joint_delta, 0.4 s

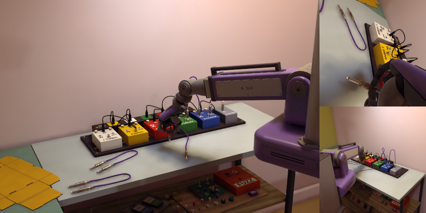R joints -2 78 9 7 -49 -27, 608 43 69, -8 -17 -98, 91 40 -14, 0, tips 18 37 104, 22 56 103, 7 32 69, -7 29 64, -17 30 57. Torso joints 704. Base. Camera -451 1340 797, 61 -71 -34, -76 -65 -2

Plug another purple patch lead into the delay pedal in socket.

R488513500331536580501t503519486i500487492m500500500r500500499l501500500 B500500500
